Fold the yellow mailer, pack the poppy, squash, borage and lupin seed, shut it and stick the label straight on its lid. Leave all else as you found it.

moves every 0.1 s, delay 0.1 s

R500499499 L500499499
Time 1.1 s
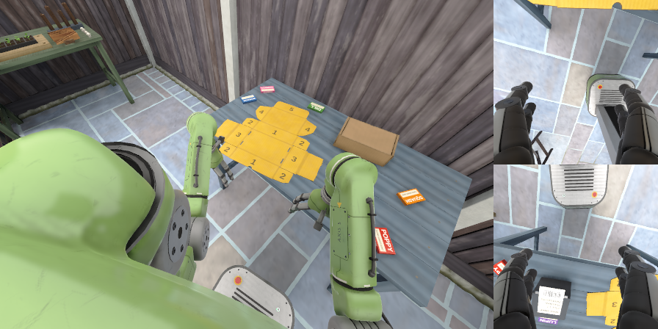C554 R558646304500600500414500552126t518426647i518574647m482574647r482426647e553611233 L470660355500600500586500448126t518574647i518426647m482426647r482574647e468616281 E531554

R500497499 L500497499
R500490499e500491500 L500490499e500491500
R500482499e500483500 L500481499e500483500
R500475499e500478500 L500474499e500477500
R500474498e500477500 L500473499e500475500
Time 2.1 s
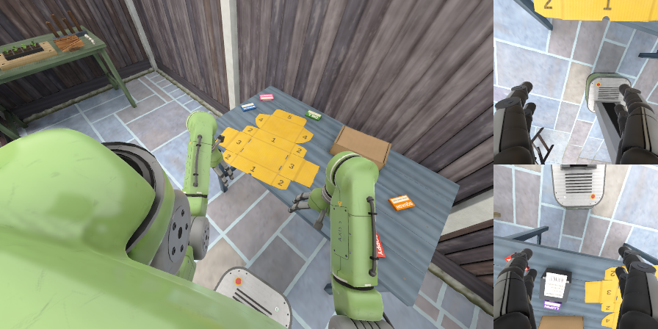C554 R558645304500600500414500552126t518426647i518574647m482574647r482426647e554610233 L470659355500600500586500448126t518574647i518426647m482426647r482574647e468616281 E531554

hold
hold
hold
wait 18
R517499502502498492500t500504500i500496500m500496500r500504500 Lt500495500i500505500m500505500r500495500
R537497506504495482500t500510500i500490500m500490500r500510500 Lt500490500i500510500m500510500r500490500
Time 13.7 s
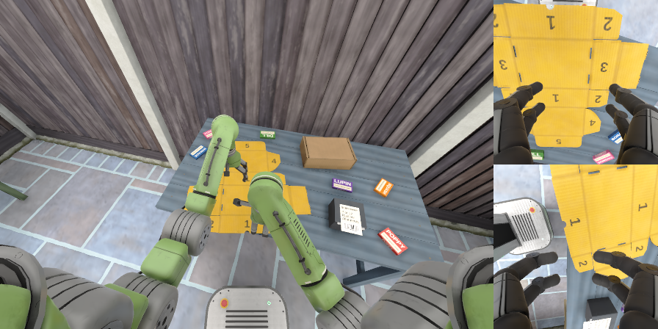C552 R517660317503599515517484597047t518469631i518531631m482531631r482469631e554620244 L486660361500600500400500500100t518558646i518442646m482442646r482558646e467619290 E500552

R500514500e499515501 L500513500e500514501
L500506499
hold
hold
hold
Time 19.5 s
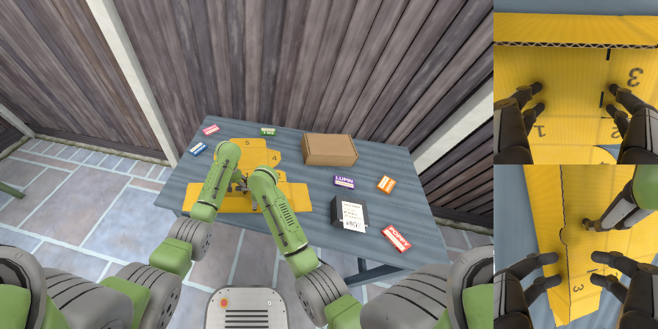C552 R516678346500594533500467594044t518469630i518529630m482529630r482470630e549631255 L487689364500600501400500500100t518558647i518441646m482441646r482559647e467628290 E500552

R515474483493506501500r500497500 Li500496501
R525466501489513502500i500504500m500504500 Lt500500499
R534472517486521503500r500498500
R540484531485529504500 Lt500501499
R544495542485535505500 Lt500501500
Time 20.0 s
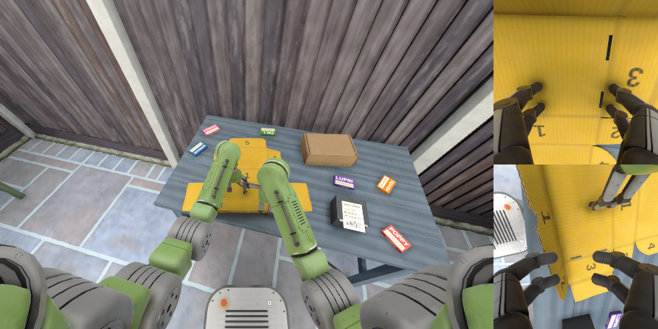C552 R527666344502598518523482596046t518469630i518531630m482531630r482468630e548622265 L487689365500600501400500500100t518557646i518441647m482442646r482558647e467629290 E500552

R542506549488538504500
R537514553492539503500
R529522553495539503500
R521529552497539504500e509490553 Le500502498
R514534545498536506500
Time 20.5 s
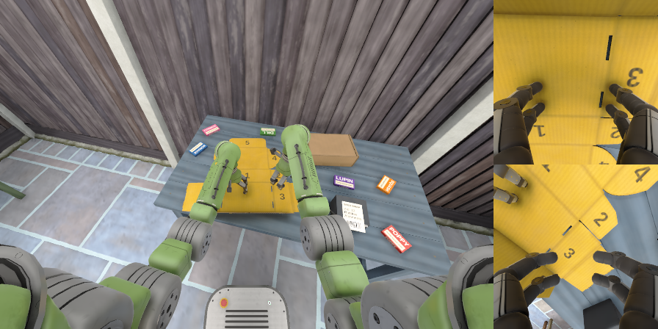C552 R546672368499600499579502561047t518469630i518531630m482531630r482468630e551612295 L487689364500600501400500500101t518558646i518441647m482442646r482558647e467628290 E500552

R508534536498532507500
R504530524498525507500
R501524514499518507500
R499516507500510505500
R499508503501504502500 Li500496500
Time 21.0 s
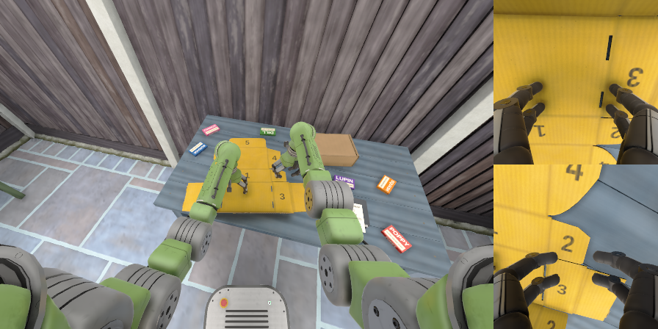C552 R549686381486599496597515519047t518469630i518531630m482531630r482468630e555608309 L487689364500600501400500500101t518558646i518441647m482442646r482559647e466628290 E500552

hold
hold
hold
hold
hold
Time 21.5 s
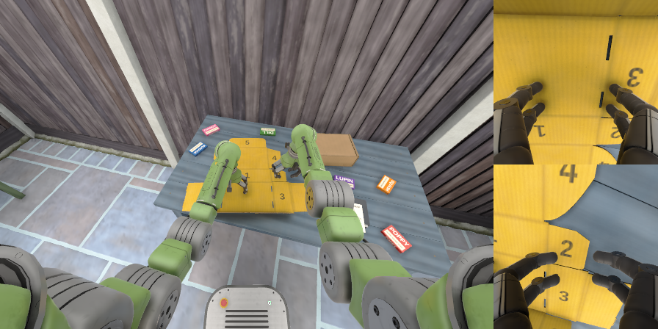C552 R548687382485599498597515517047t518469630i518531630m482531630r482468630e555609309 L487689364500600501400500500101t518558646i518441647m482442646r482559647e467628290 E500552

R499502501
hold
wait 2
R500513501
R499523502
R498520502
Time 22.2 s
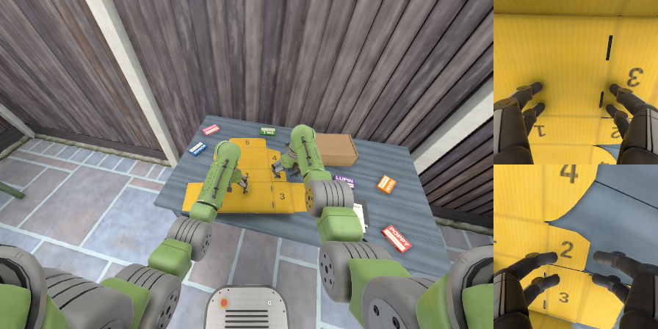C552 R548690382485599497597516517047t518469630i518531630m482531630r482468630e555609310 L487689364500600501400500500101t518558646i518441647m482442646r482559647e467628290 E500552

R497509502 Li500497500
R494503501
R492503500
R492502500m500500501 Lr500493501
R494502500501500501500i500499501
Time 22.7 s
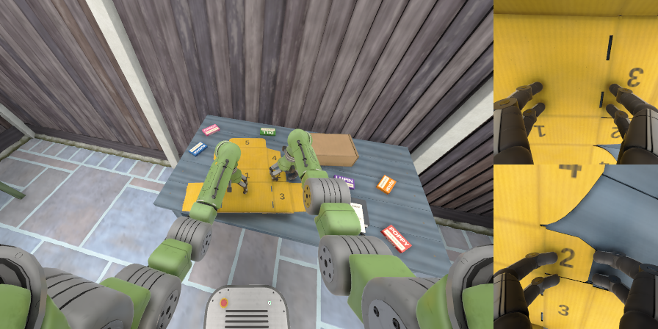C552 R546693383485599498597515517048t518469630i518533630m482531630r482468630e554609311 L487689364500600501400500500101t518558646i518442646m482442646r482559647e466628290 E500552

R496501499506499504500
R498500499513499507500
R498498498516499509500i500494500 Lr500492502
R499497498517499510500i500493499
R498498498518499510500i500492498 Lm500499500
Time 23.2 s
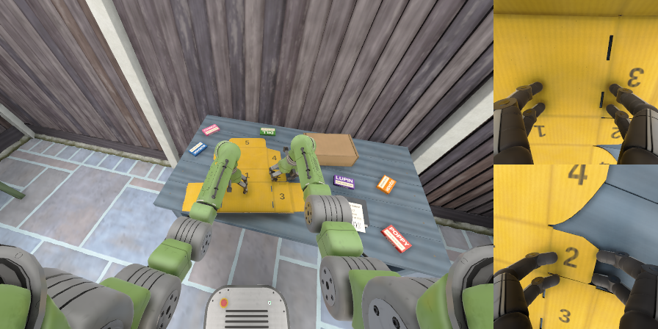C552 R545692383477596515596520521052t518469630i518537632m482531630r482468630e556620296 L486689364500600501400500500101t518559646i518442646m482442646r482559646e466628290 E500552

R498498499517501509500i500490498 Lr500491502
R497499500511507506500i500490497 Li500496501
R496501503504513503500i500489497m500501501 Lm500499501
R494502504501516501500i500490497m500501501
R493502504500518500500
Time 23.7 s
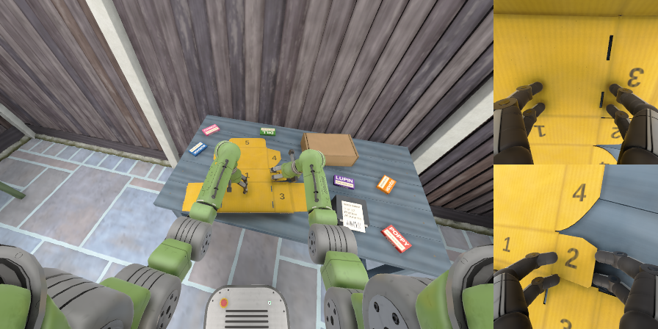C552 R544690384472589537596525514048t518469630i518533631m482531630r482468630e556626284 L486689364501600501400501500100t518558646i518442646m482441647r482559646e466628290 E500552

R493502503500518500500
R494502504499518501500i500490497 Lr500491503
R496498505493518502500
R496493507487516502500 Lt500500501
R492487506482508503500m500499500e497477535 L500515496m500500499r500490502
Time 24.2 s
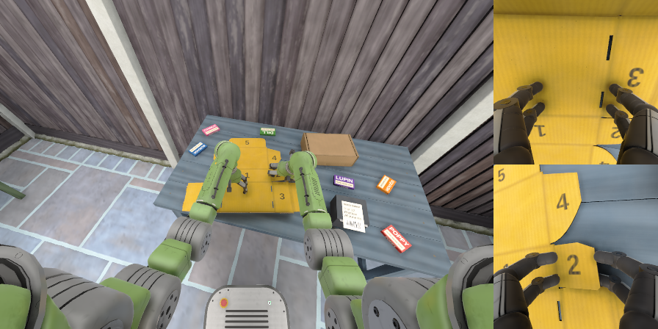C552 R543689386483591539595525482046t518469630i518531630m482533631r482468630e553623287 L486689365500600501400500500100t518558646i518442647m482441647r482559647e466628290 E500552

R486484505481499503500m500498500e498472540 Lt499500500i500495500
R478484502483490501500i500494500m500497499e494471538 Lt500499499i500498500r500494501
R470487501487484499500i500495501e489472534 Lt500495500i500507501m500506501r500492501
R465493498489481497500i500496503m500495497e484478527 Lt500493500i500511501m500510501r500489501
R461499497491482495500i500497505 Lt500495501i500507501m500507501r500490501
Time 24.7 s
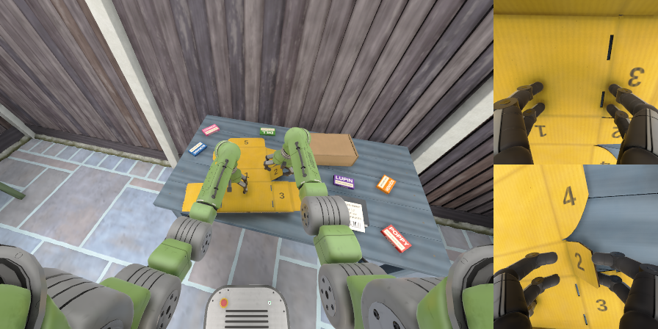C552 R534681386481597512597521485042t518469630i518527627m482532631r482468630e549610304 L486689365500600501400500499098t518557647i518443646m482443647r482561646e466628290 E500552

R464499499494487492500i500500503m500500499 Lt500497501i500505501m500504501r500492501
R466505498495492491500i500501502m500501500 Lt500499501i500504501m500503501r500494501
R469512498i500502501 Li500503501r500495501
R472516499498499498500i500502501m500501501 Li500502501m500502501r500496501
R477522500i500502500 Lt500501500i500501501m500501501r500497501
